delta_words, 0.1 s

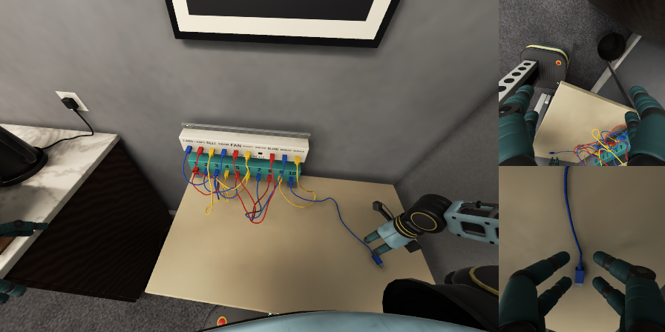R 404 611 185, -1 100 0, 93 0 38, 27, tips 19 -22 131, 19 21 131, -19 22 131, -19 -21 131. L -475 424 98, 25 96 9, -33 -1 94, 112, tips 19 66 131, 19 -66 131, -19 -66 131, -19 66 131. Base. Camera 1446, 0 77 63, 100 0 0

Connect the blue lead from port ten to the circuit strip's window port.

R right 1 down 7 near 3 cw 2 close 1t500500500i500501499m500500500r500500500 L right 0i500500500m500500500r500500500 B500500500
